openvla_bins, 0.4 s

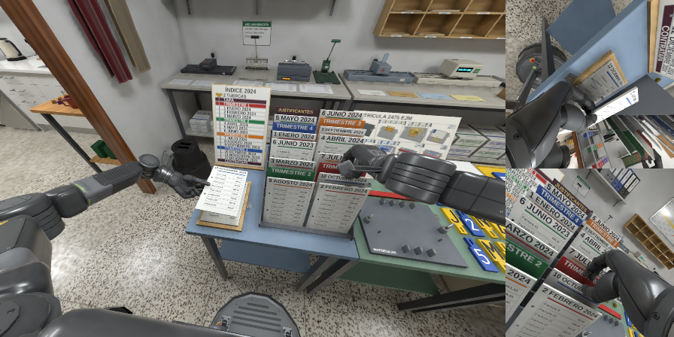R 282 7 502, 5 44 89, 14 -89 43, 14, tips 15 32 124, 24 62 125, 6 62 125, -10 40 66, -21 39 59. L -176 67 657, 98 4 -17, -9 -71 -70, 0, tips 15 -38 124, 23 -52 126, 7 -52 125, -11 -43 56, -22 -42 51. Base. Head 8 45. Camera 600, 0 -70 -71

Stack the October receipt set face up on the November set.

128 138 136 128 128 128 37 128 128 128 128 128 128 128 128 128 128 128 128 128 128 128 127 134 134 122 129 127 0 128 128 128 128 128 128 128 128 128 128 128 128 128 128 128 128 128 128 128 128
